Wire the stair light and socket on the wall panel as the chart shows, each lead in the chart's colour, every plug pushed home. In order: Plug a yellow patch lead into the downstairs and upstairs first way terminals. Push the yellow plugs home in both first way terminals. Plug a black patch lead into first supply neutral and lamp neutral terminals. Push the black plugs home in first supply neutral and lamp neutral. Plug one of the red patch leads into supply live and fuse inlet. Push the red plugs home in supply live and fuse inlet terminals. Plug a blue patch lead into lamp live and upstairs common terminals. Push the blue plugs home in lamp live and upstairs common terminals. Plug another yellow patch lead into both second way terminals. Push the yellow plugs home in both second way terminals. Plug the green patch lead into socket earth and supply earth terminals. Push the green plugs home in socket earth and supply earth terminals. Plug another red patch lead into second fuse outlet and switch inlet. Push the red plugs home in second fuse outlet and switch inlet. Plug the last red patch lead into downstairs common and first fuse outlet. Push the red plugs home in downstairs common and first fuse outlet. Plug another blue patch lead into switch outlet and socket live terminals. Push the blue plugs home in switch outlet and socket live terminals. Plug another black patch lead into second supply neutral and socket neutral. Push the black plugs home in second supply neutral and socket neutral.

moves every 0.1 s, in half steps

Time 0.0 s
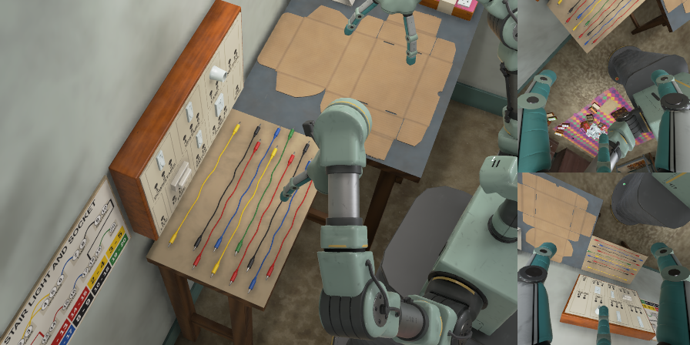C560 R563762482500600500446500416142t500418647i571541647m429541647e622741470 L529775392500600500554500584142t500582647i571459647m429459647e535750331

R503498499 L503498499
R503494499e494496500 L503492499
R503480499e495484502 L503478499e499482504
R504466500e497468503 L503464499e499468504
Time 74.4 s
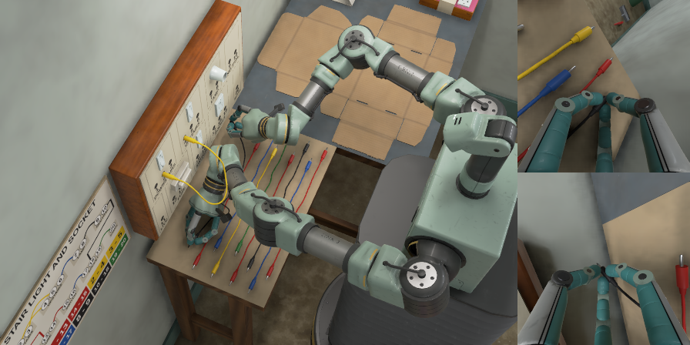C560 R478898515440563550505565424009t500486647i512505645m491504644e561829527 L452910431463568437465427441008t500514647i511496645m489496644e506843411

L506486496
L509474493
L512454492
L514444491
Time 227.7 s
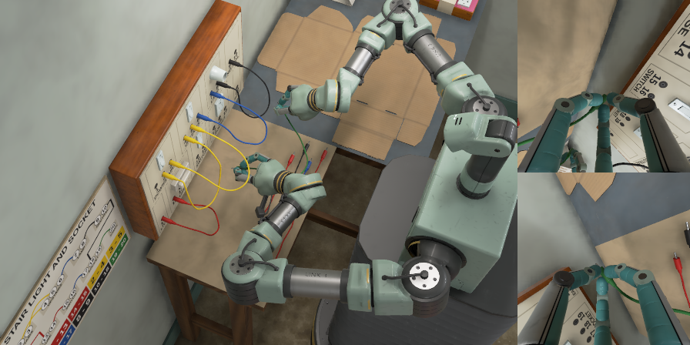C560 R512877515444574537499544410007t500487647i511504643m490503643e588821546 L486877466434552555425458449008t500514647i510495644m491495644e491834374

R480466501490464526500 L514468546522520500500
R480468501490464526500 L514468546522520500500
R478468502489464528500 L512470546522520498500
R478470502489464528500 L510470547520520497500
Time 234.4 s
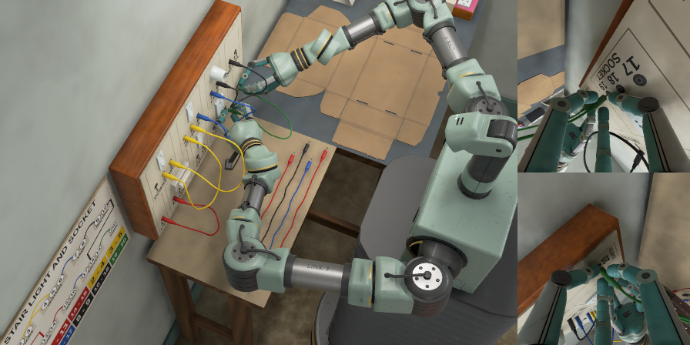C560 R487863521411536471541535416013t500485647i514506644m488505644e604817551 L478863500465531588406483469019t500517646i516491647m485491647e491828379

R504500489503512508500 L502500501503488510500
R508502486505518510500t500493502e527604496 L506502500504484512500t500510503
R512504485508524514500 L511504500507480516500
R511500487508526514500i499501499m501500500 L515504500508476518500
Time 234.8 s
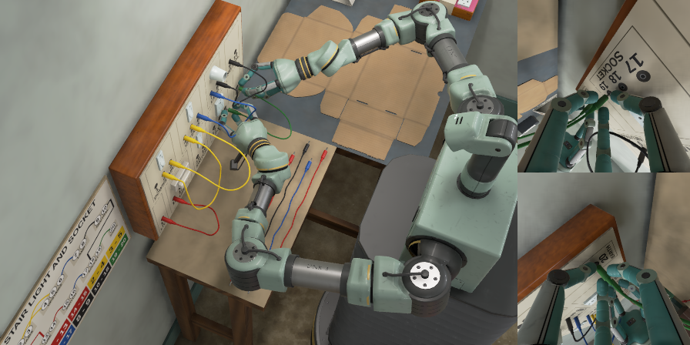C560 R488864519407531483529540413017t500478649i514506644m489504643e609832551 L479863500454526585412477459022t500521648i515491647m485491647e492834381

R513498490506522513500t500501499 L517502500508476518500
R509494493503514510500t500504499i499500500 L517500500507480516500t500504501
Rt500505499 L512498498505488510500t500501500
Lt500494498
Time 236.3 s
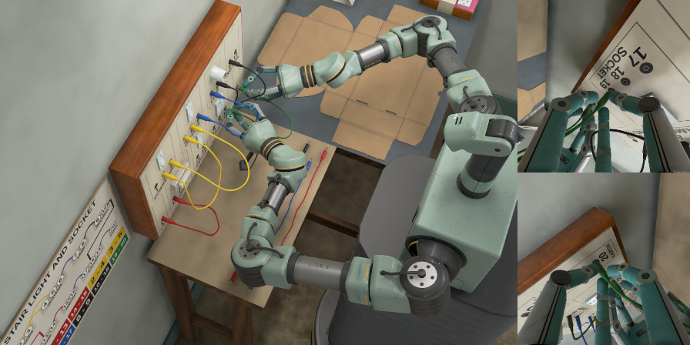C560 R489863519404527491520542412013t500483648i513506644m489505644e612843548 L481864500442518579420471448020t500518647i515491647m485491647e496842387

hold
Rt500495499i503502500m497502500
Rt500496499i505503501m495504501
Ri505504502m494504502
Ri502502502m496504502
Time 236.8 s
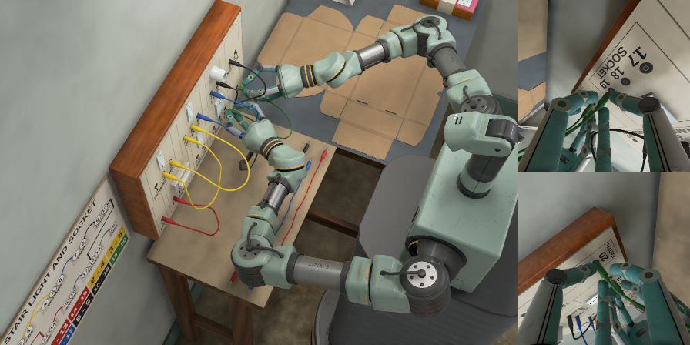C560 R489863519404527491520542412023t500479647i517509645m484508645e612843548 L481864500442518579420471448020t500518647i515491647m485491647e496842387

hold
Ri500500501m498502501
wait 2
Lt500496500i488507496m511506496
Li485509492m515508492
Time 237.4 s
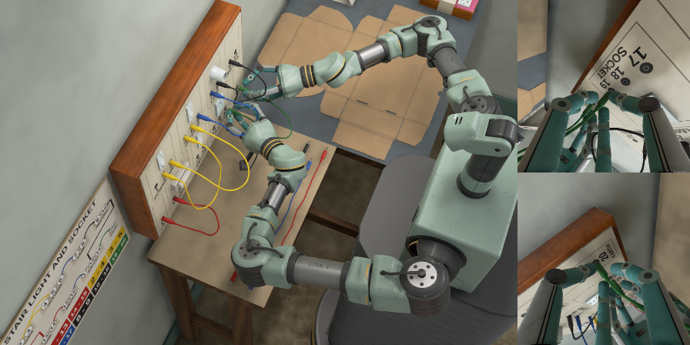C560 R489863519404527491520542412025t500479647i518510647m482510647e612843548 L481864500442518579420471448016t500517647i513492646m486492646e496842387

Li485508491m515508491
Lt500496499i485508490m514508490
Lt500493498i485506490m515507490
Lt500490497i484505490
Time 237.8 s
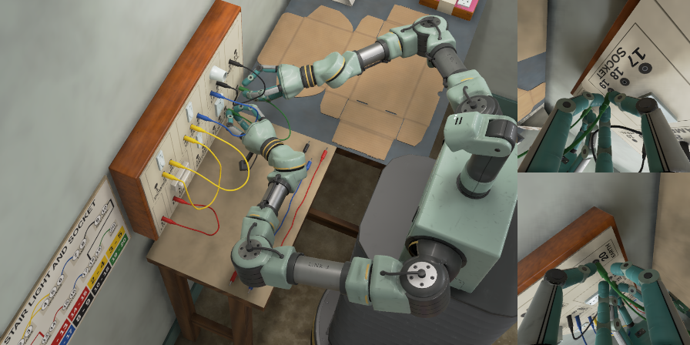C560 R489863519404527491520542412025t500479647i518510647m482510647e612843548 L481864500442518579420471448008t500517648i509497644m491497643e495842387

Lt500487496m515505491
Lt500485494
Lt500483492
hold
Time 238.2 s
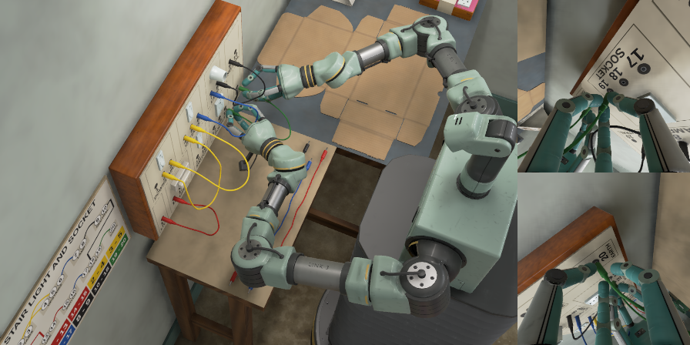C560 R489863519404527491520542412025t500479647i518510647m482510647e612843548 L480864500441518579420471447007t500514648i508495644m491495644e496842387

hold
L501498503
L499496504
L497496503
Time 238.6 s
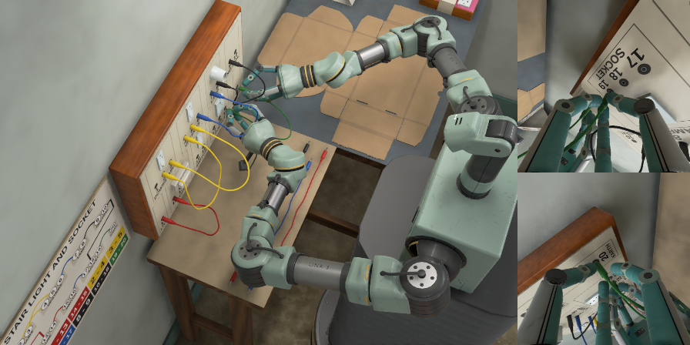C560 R489863519404527491520542412025t500479647i518510647m482510647e612843548 L480864500441518579420471447007t500513647i508494644m491494644e496842387

L494496504
hold
L497498503
hold
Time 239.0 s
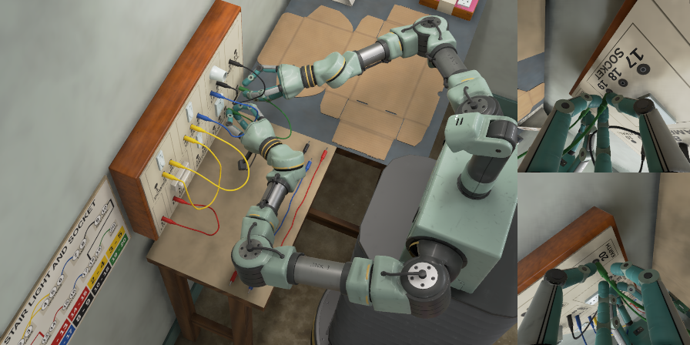C560 R489863519404527491520542412025t500479647i518510647m482510647e612843548 L480863500441518579420471448007t500513647i508493644m491493644e495842387

hold
hold
Lt500505500i502500501m497500502
Lt500507500i509497503m492497503
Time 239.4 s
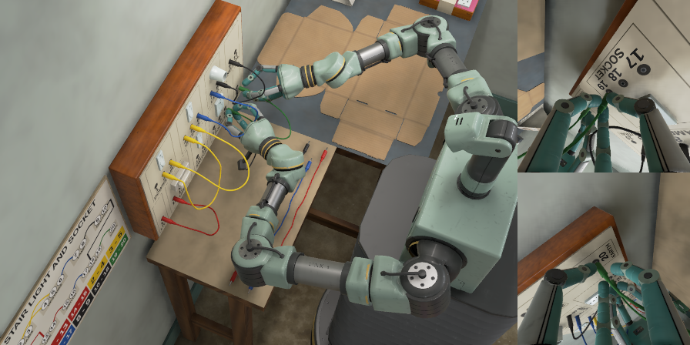C560 R489863519404527491520542412025t500479647i518510647m482510647e612843548 L480863501442518579420471448010t500515647i509493645m489493645e495842387

L502498501i510497503m491497503
L505496498t500504500
L509496493t500500499i502499501m498499501
Lt500499500i499500500m501500500
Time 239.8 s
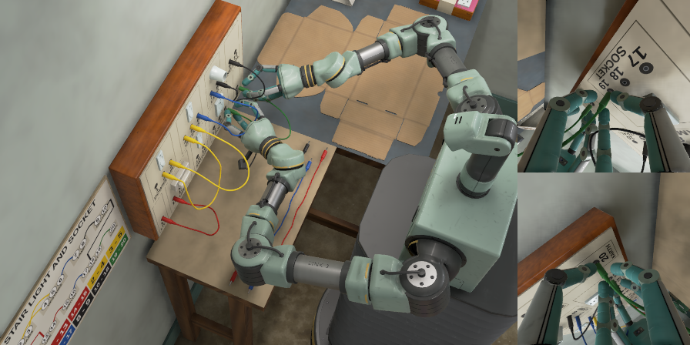C560 R489863519404527491520542412025t500479647i518510647m482510647e612843549 L480864501442518579420471448023t500519646i517490647m483491647e495842387

hold
hold
Lt500499500
L503498497
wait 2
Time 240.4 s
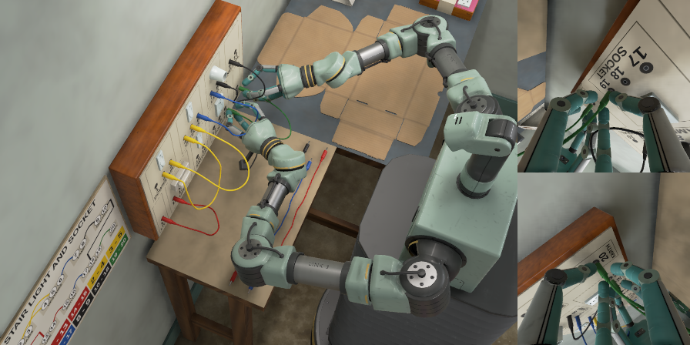C560 R489863519404527491520542412025t500479647i518510647m482510647e612843549 L481864501442518579420471448021t500518647i516491647m484491647e496842387

hold
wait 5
Rt500505500i496498500m504497500 Lt500495500i495503500m505503500
R501498498
Rt500505500i496498500m505497500 Lt500495500i495503500m505503500
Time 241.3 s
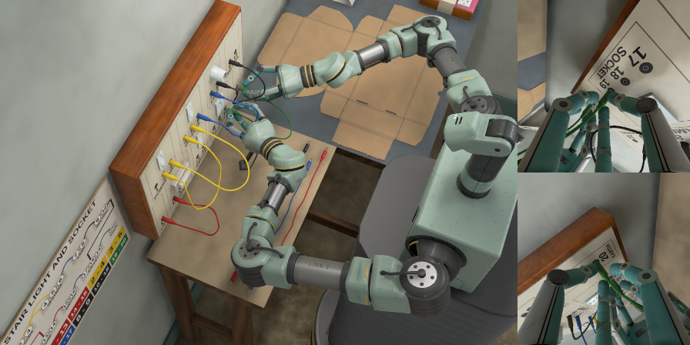C560 R489863519404527491520542412019t500483647i515509647m485508647e612843548 L481864500442518579420471448014t500515647i513492647m487493647e496842387

Rt500505500i495498500m505498500 Lt500500499i494503500m505503500
R501496498t500505500i496498500m505498500 Lt500501500i499501499m505503500
Rt500501500i495497500m505497500 Lt500498499i496502498m502501499
Ri500499500m505497500 Lt500488495i485509490m514507491
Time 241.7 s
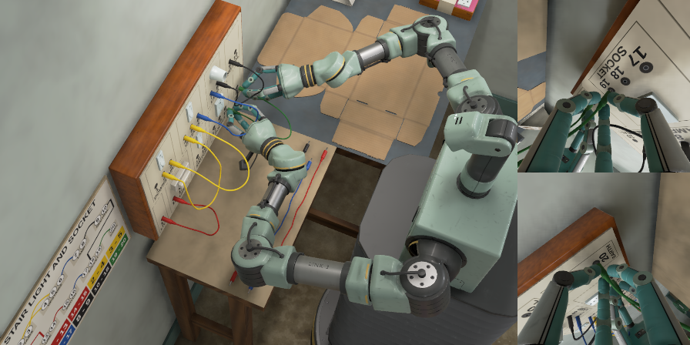C560 R489863519404527491520542412011t500487647i512507647m489506647e612843548 L481864501442518579420471448010t500514647i512494648m490495648e496842387

Rt500506497i493496496m507496496 Lt500480490i475514483m522512483
Rt500517492i481489487m519490487 Lt500481489i475514482m523513482
Rt500521489i475486483m523487482 Lt500482490m522512483
R501498496t500519489i476487483 Lt500480488i473515479m525514480
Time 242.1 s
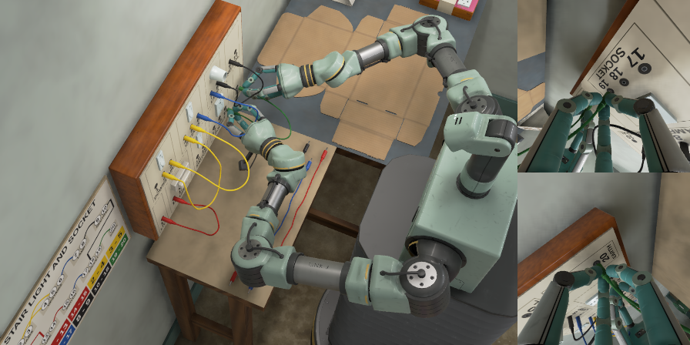C560 R489863519404527492519542412006t500489646i511506647m492505646e612843549 L480864500442518579420471448006t500511646i511495647m492496646e496842387

Rt500519489i475486482m523487482 Lt500478486i470516476m527515477
R500498496500500500500t500521487i472485479m526486479 L503498499t500476484i468518473m530516474
Rt500523485i470483475m528484475 L501498498
R494498498t500524485i468482474m529483474 L496498500
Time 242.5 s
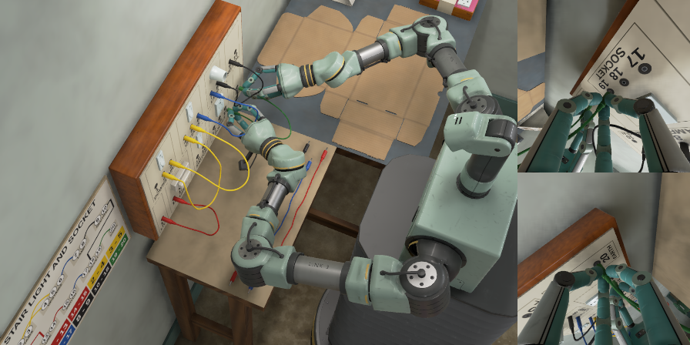C560 R489863519404526492519542411006t500490646i511506646m492505646e611843548 L480864500441518579420471448005t500510645i510495647m492496646e496842387

R490498503t500523485 L490498503t500477485
R485498505 L486498503
R480498507 L481498505
R480500507 L479498505
